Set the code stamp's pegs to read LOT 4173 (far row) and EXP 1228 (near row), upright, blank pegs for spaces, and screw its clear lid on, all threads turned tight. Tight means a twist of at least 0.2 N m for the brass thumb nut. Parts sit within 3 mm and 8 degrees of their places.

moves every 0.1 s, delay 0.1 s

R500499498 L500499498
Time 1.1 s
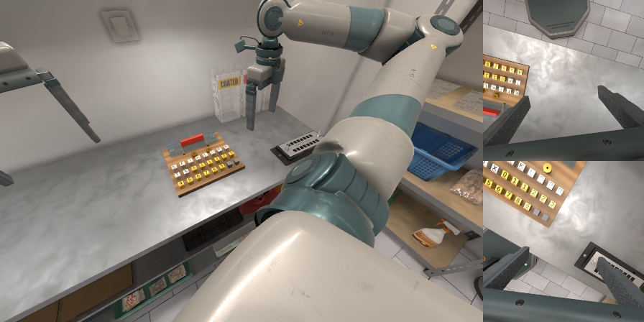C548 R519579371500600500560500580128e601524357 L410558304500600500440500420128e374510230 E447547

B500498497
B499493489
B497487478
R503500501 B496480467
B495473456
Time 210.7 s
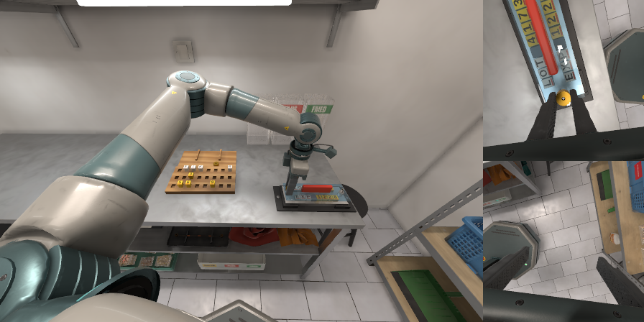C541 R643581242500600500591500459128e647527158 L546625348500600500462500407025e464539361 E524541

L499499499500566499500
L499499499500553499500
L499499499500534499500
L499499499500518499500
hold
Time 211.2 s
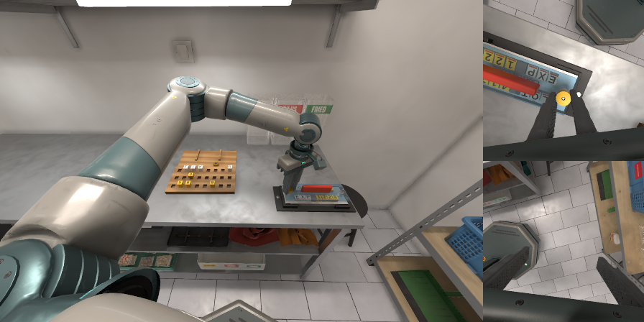C541 R643582242500600500591500459128e647527158 L546625348500600500408500460025e463542362 E524541

hold
hold
hold
L499499499500505500500
L499499499500508500500e503497499
L499499499500510500500
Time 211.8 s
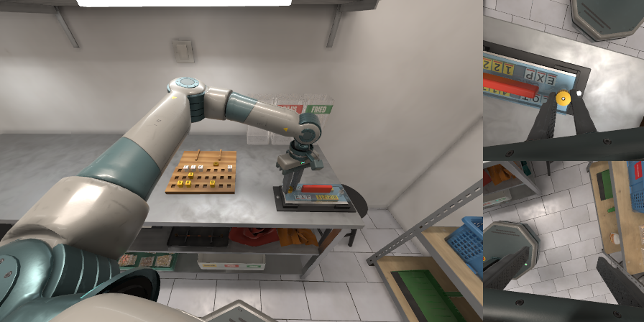C541 R643582242500600500591500459128e647527158 L546625348500600500407500465025e463542362 E524541

L499499499500511500500
L499499499500512500500
L499499499500512500500
L499499499500500500500
hold
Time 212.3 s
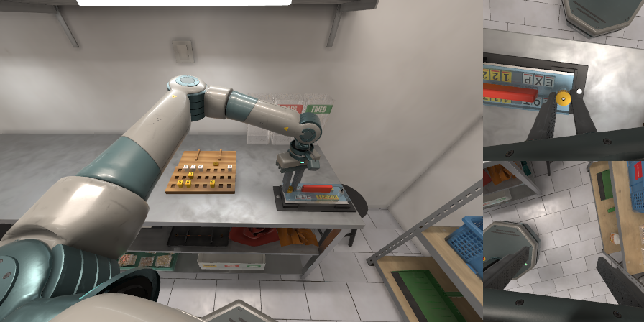C541 R643581242500600500591500459128e647527158 L546625348500600500403500478025e464541362 E524541

hold
hold
hold
L499499500500499500515
hold
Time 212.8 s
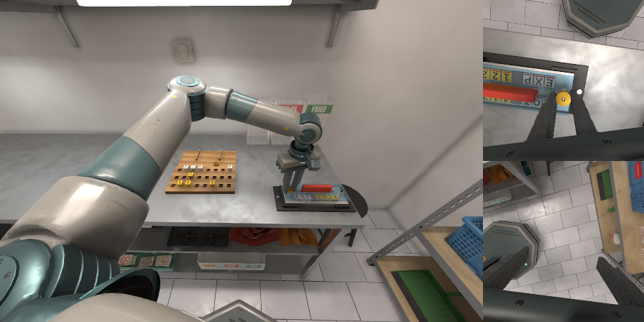C541 R643581242500600500591500459128e647527158 L546625348500600500403500474025e464541362 E524541

hold
L498495500
L498488500
L494478502
L487469506
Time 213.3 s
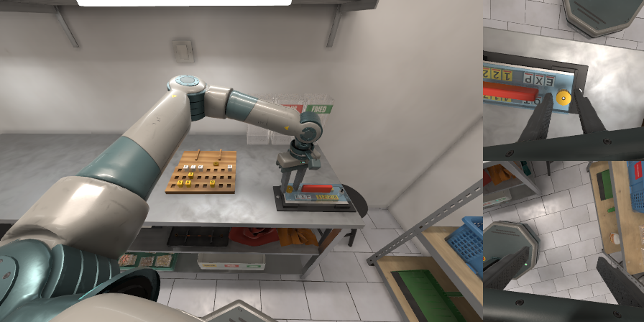C541 R643581242500600500591500459128e647527158 L546623349500600500404500474040e463539362 E524541

L475470514500493500500
L462478522500481499500
L452488529500466500500e452491501
L447495532500454500500e448494500
L445498533500445500500e449495498
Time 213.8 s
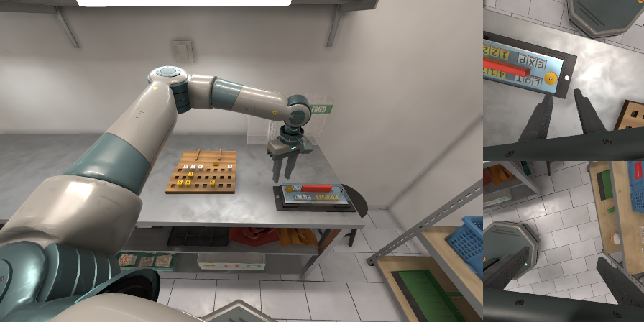C541 R643581242500600500591500459128e647527158 L534614356501600500412500452040e447534362 E524541

L445499532500438500500e449496496
L445499532500433500500e451496494
L445499533500429500500e452495492
L445499533500427500500
L445499533500425501500
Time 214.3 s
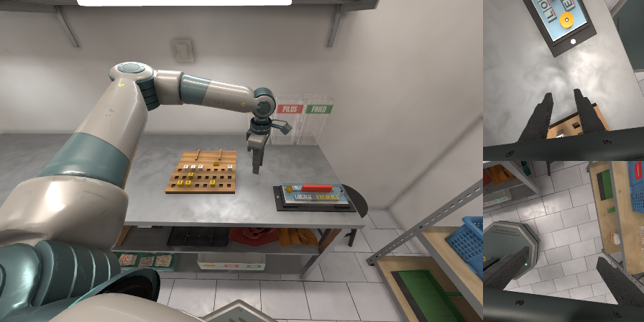C541 R643581242500600500591500459128e647527158 L512614370501600500484500401040e426532359 E524541

L445499533500425501500
L444500533500426501500
L445500533500429500500e463501488
L445500533500432500500e465499487
L445505532500438500500
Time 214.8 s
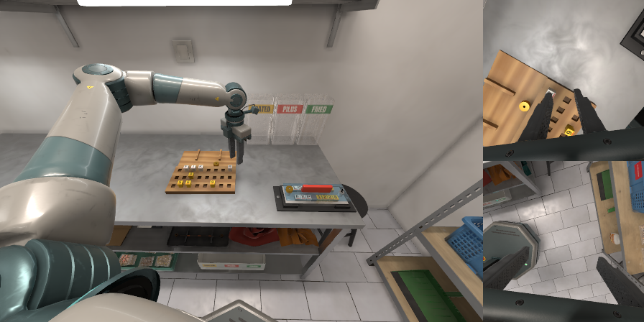C541 R643581242500600500591500459128e648527158 L493614382500600500570500429040e413533356 E524541

L447511531500443501500
L453521527500455501500
L462532522501470501500
L474535515501484501500
L485532508
